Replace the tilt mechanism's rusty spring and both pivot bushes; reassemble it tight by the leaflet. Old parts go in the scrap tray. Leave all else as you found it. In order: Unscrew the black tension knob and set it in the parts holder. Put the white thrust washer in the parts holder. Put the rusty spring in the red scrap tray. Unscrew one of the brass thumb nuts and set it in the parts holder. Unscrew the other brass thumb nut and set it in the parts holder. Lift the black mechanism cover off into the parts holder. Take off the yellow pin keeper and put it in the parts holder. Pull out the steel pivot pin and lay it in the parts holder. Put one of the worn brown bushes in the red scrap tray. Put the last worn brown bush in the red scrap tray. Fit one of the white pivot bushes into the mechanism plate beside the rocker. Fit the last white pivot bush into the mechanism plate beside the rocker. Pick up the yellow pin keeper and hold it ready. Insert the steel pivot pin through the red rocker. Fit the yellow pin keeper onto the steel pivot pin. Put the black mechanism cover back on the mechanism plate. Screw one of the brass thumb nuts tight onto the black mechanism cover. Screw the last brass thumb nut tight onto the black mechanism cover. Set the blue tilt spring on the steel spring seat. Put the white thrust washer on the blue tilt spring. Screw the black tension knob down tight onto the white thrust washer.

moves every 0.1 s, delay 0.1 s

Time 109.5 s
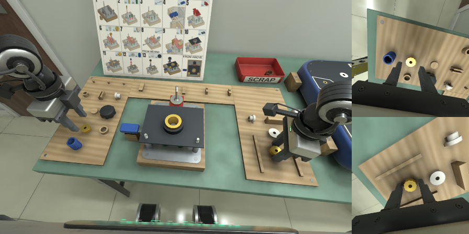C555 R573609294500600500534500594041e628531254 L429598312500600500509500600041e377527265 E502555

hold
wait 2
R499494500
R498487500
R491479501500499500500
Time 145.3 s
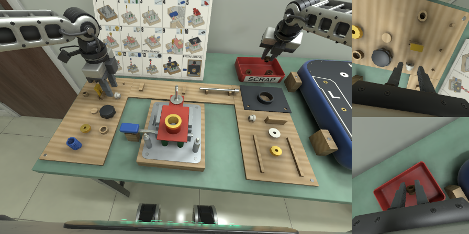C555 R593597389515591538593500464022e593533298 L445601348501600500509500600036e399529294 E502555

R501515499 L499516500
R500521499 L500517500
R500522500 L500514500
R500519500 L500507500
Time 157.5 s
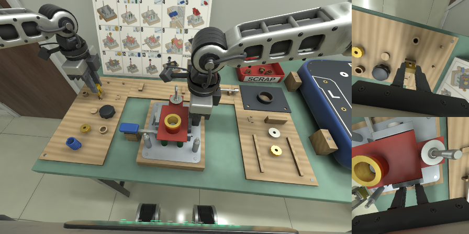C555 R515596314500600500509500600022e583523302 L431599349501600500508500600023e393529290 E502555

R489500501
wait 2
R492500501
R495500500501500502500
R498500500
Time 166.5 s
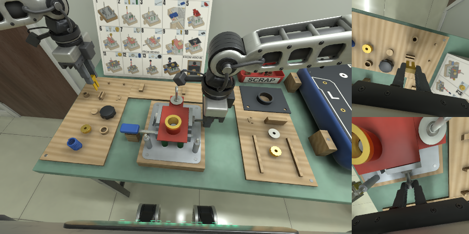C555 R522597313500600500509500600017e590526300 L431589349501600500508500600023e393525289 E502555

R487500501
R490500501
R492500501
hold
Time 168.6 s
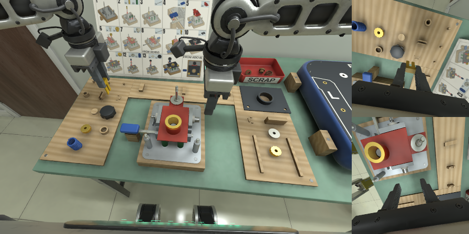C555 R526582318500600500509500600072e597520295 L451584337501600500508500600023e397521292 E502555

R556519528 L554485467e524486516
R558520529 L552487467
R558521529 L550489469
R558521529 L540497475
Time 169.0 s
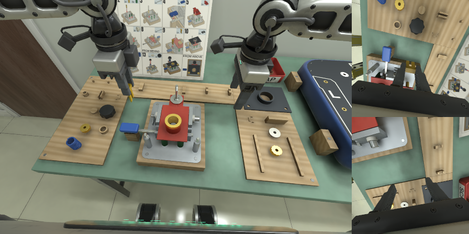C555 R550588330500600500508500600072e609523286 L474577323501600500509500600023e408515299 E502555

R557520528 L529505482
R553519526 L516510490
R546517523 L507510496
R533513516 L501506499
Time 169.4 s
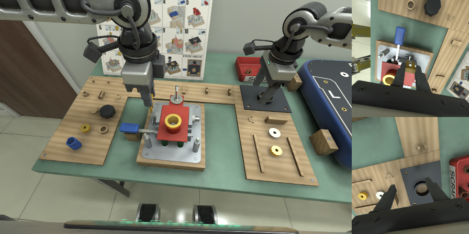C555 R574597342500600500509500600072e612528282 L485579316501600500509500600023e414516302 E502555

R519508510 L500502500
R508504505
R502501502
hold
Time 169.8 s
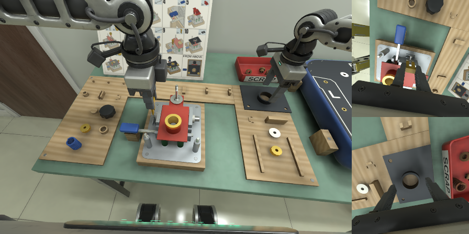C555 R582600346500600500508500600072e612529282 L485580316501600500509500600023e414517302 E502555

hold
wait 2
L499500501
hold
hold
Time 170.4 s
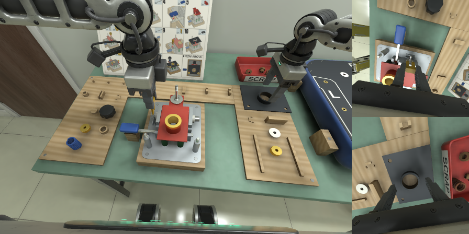C555 R581600346500600500508500600072e613529282 L485580317501600500509500600023e414517302 E502555

hold
L500501499
hold
L500503499
L501506500
L501510500
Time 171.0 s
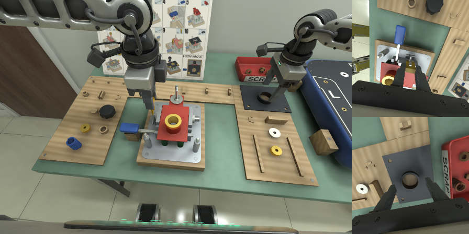C555 R581600346500600500508500600072e613529282 L485581316501600500509500600023e414517302 E502555

L500513500
L500515500
L500515500
L500514500
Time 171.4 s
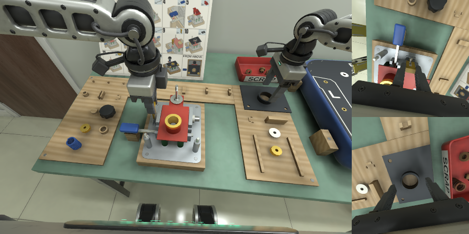C555 R581600346500600500508500600072e613529282 L485587316501600500509500600023e414520303 E502555

L500514500
L500515500
L500514500
L500513500e502502501
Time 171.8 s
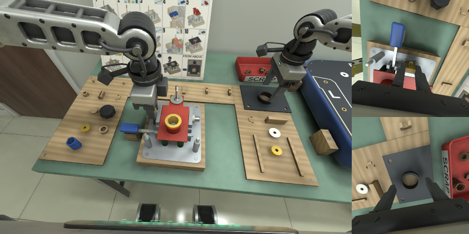C555 R581600346500600500508500600072e613529282 L485592316501600500509500600023e415523304 E502555

L500515500e502504501
hold
hold
hold
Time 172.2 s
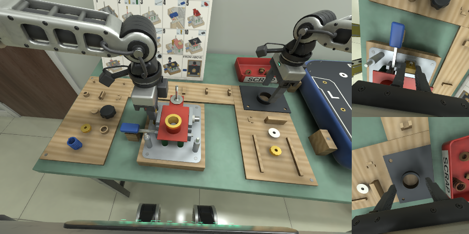C555 R581601346500600500508500600072e612530283 L485592317501600500509500600023e415522304 E502555

hold
L500511500
L500507500
L500503500
L500500500
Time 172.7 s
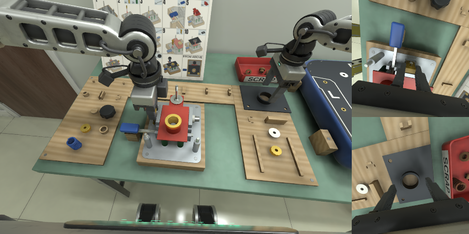C555 R581600346500600500508500600072e612529282 L485592316501600500509500600023e415522304 E502555

L500499500
hold
hold
R501501500500501500500 L500499500499500500513
R501504499
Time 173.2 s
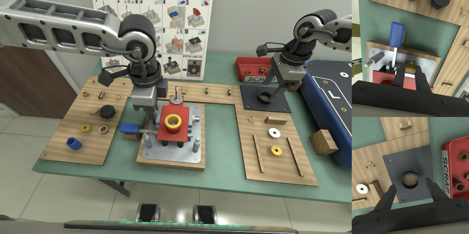C555 R582600346500600500509500600072e613529282 L485592316501600500509500600036e415522303 E502555

R501510499
R501516499
R501516500
R501513500 L500499500
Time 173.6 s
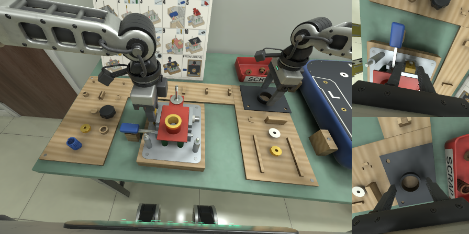C555 R582606345500600500509500600072e612532282 L485592316501600499509501600036e415522303 E502555

R500508500 L500495500500499500500
R500503500500500500460 L499489500500497500500
R500500500500500500460 L494484499500490500500
R499500500500500500460 L488483499500481501508
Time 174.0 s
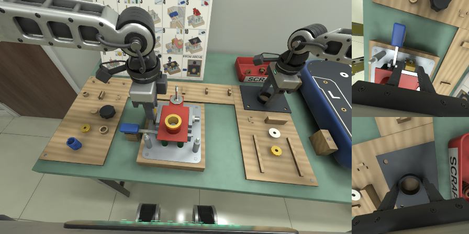C555 R582608345500600500509500600053e612533283 L484588316501600500503500600036e413520303 E502555

R499500500500500500490 L480488499500468501500
R500500500500500500490 L474494499500458500500
R500500500500500500490 L469500498500452500500e473497483
L468504498500449500500e475498482
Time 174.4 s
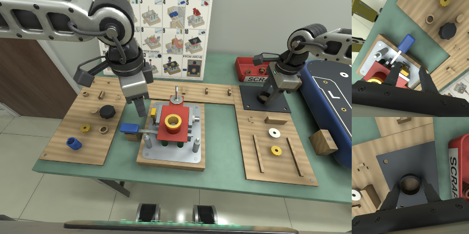C555 R582608345500600500509500600053e612533283 L473584315501600500448501585044e404518297 E502555

L468507497500447500500
L468508498500447500500
L469508498499448501500
L469509498499448501500
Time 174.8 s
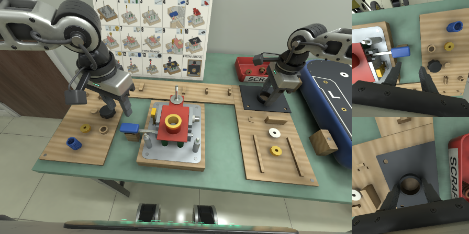C555 R582608345500600500509500600053e612533283 L460587315501600500403501524044e393520288 E502555

L469510498500447501500e480505479
L469511498500447500500e482503478
Re500496500 L470512498500448500500
L471513498500448500500
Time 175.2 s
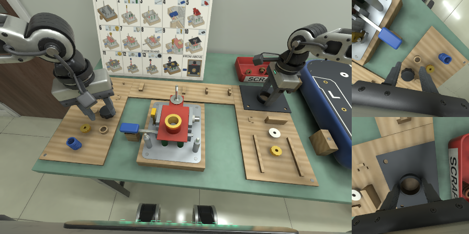C555 R582608345500600500509500600053e612532283 L446592314501600500414501449044e385522278 E502555

L471514498499448500500
L471514498499448501500
L473513498500452501500
L477512498500459500500
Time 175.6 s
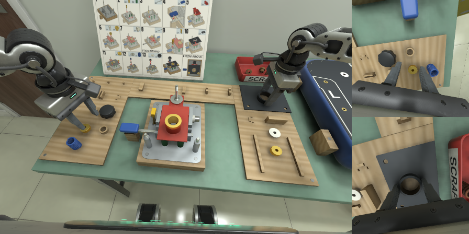C555 R582608345500600500509500600053e612531283 L434598313501600500472500404044e379526269 E502555

L483510499500471500500
L490507500500483500500
L496504500500492501500
hold
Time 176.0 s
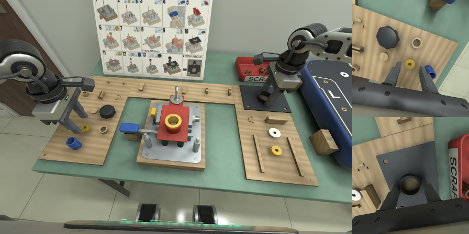C555 R582608345500600500509500600053e612531283 L429601312501600500502500400044e377527266 E502555

hold
hold
R500494500 L500501500
R499487499 L500503501
R492477497 L500510501e502498503
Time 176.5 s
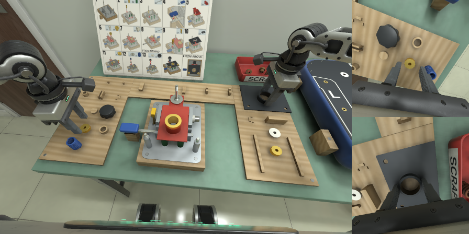C555 R582606345500600500509500600053e612530283 L429601312500600500502500400044e377528266 E502555

R483470492 L500515500
R470467485 L500515500
R459468479 L500513500
R450470475
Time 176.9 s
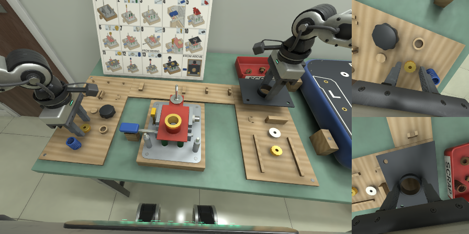C555 R572593340500600500509500600053e613525282 L429607313500600500502500400044e378528268 E502555

R446471474 L500502500500500499460
R444471472e486483513 L500500500500500499460
R444472472e480483517 L500500500500500500465
R444472472e475482519
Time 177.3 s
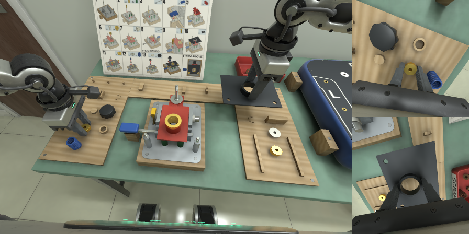C555 R549581329500600501509499600053e606519288 L429608313501600500502500400029e378528268 E502555

R444473472e471482520
R444476472e465483521
R443483472e461485521
R443493472e455490521
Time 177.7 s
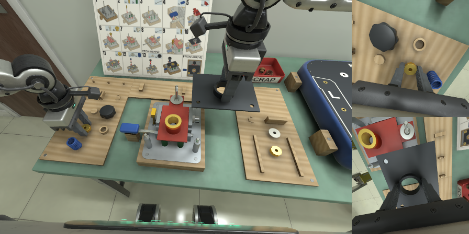C555 R525571317500600500509500600053e592512297 L429608313501600500502500400029e378528268 E502555

R444502472e454494519
R453513476
R464520482
R478520490 L500500500
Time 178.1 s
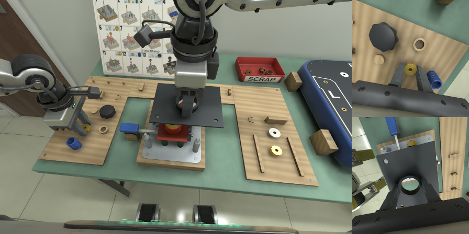C555 R504573306500600500509500600053e574511303 L429608313501600500502500400029e378528268 E502555

R489515495
R497508498
hold
hold
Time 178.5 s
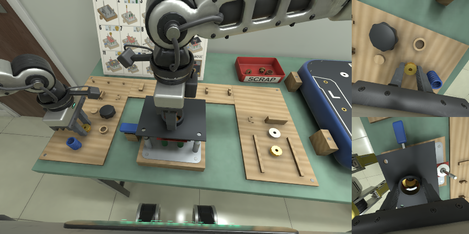C555 R499578303500600500509500600053e571513305 L429608313501600500502500400029e378528268 E502555

R500500501
L500499500
L500495500
R501501500 L500489500
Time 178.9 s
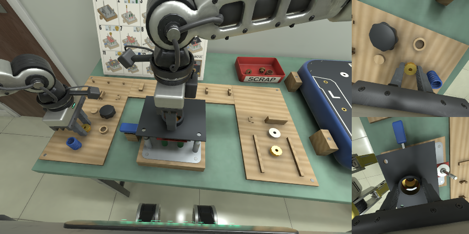C555 R499579304500600500509500600053e571513305 L429607313501600500502500400029e378528268 E502555

R501503500 L500482500
R500506500 L500477500
R500509500 L500480500
R500511500 L500486500
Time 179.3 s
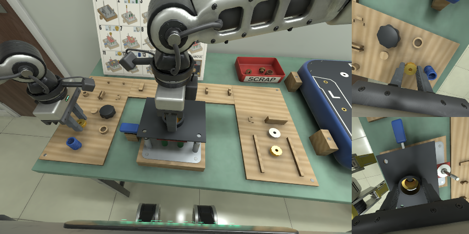C555 R499581304500600500509500600053e571515305 L429599313501600500502500400029e377526266 E502555

R500512500 L500493500
R500512500
R500510500
R500507500
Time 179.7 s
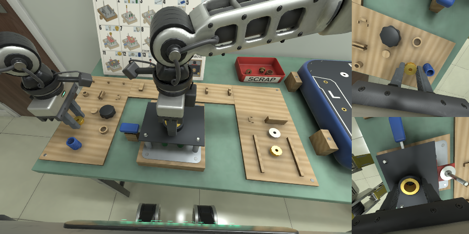C555 R499586304500600500509500600053e570517305 L429597313501600500502500400029e377526265 E502555

R500504500
hold
hold
R500501500500500500513
hold
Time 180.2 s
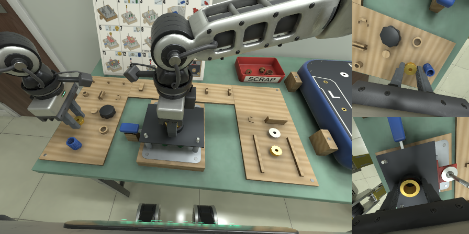C555 R499587304500600500509500600053e570518306 L429597313501600500502500400029e377526265 E502555

hold
hold
R500497500
R500491500
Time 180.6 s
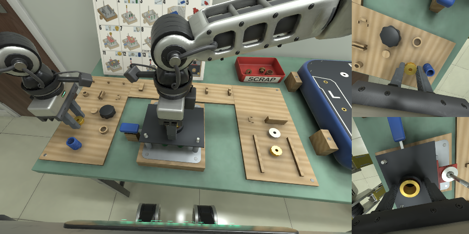C555 R499587304500600500509500600066e570518305 L429597313501600500502500400029e377526265 E502555

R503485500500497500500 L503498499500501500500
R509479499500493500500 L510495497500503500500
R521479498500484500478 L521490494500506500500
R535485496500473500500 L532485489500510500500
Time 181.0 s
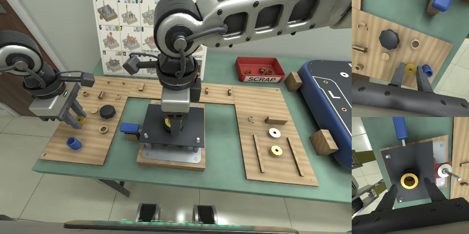C555 R504579303500600500497500600048e575514304 L434595311501600500498500400029e378525268 E502555

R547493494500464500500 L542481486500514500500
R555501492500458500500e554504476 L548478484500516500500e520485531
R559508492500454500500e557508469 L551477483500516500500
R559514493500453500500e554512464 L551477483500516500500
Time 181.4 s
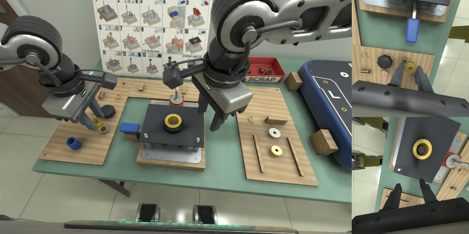C555 R526579300499600500442499581044e598516294 L453586305500600500476500403021e386519280 E502555

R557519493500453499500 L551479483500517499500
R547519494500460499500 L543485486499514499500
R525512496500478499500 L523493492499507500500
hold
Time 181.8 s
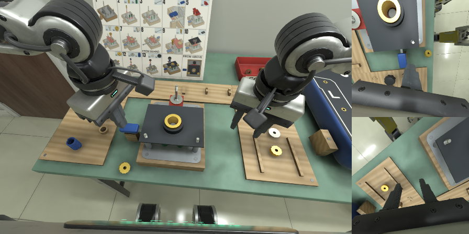C555 R544586298499600500408499540044e614522280 L470580299500600500458500409000e399514292 E502555

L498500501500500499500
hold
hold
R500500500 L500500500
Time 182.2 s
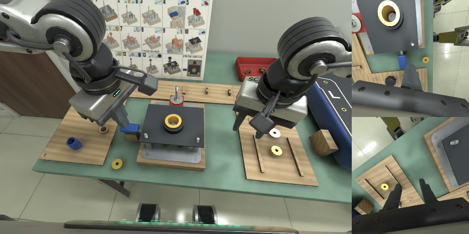C555 R545586298500600500408500540044e614522280 L470580299501600500458500409000e398515292 E502555

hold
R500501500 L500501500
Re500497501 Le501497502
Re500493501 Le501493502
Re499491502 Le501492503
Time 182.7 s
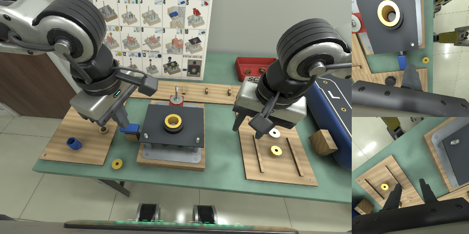C555 R545588298500600500408500540044e614523280 L470582299501600500458500409000e399515292 E502555

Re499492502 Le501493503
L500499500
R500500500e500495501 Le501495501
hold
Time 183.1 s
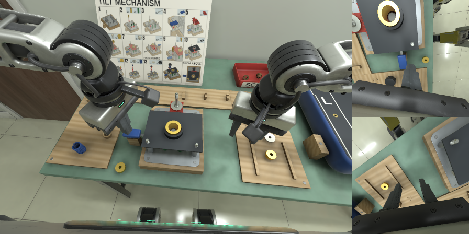C555 R545594298500600500408500540044e613525281 L470588299501600500458500409000e399518293 E502555

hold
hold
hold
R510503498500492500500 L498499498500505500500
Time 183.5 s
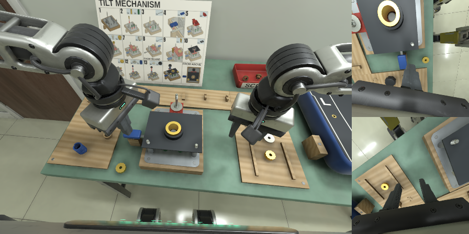C555 R545595298500600500408500540044e613526281 L470588299501600500458500409000e399519293 E502555

R521509496500482500500 L496500494500512500540
R537517494500469500500 L494505490500523500540
R548524494500459500500 L491511486500535500534
R549526493500458500500 L489519484500544500500e492507494
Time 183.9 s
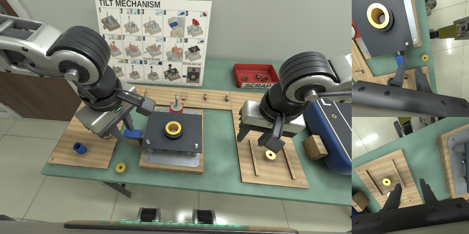C555 R556600296500600500400500508044e623529267 L468590296501600499437500423043e397521291 E502555

R542523494500463500500 L489524483501549500500
R530517496500473500500 L489528483500551500500
R518511498500484499500 L489529484500550500500
R508506499500493499500 L490528487500544500500e495509497
